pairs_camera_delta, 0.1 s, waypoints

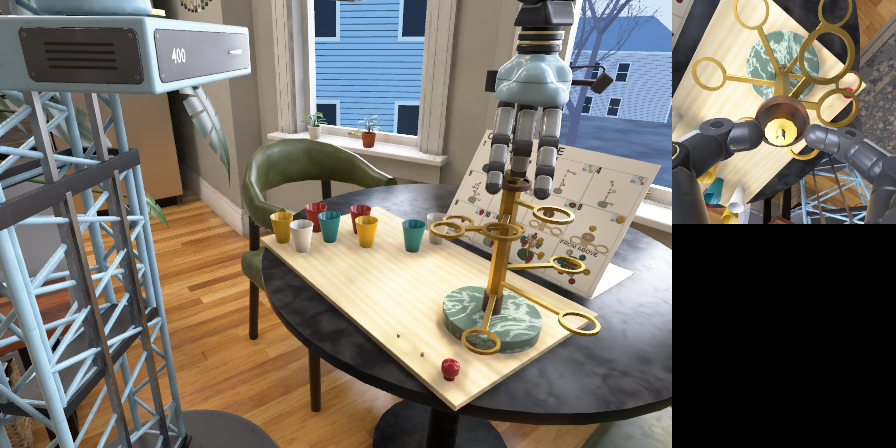R 289 -84 687, 1 91 41, -37 38 -85, 35, tips 0 -30 158, 30 124 157, 0 28 160, -30 125 157. Base. Camera 513, -1 -91 -41

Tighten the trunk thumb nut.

position x=+0 y=+0 z=+0 rotation rx=-0.1 ry=-26.8 rz=-11.9 grip=+1 thumb thumb_x=+0 thumb_y=+0 thumb_z=+0 index index_x=+0 index_y=+0 index_z=+0 middle middle_x=+0 middle_y=+1 middle_z=+0 ring ring_x=+0 ring_y=+0 ring_z=+0 | base forward=+0 left=-1 turn_left=+0.0
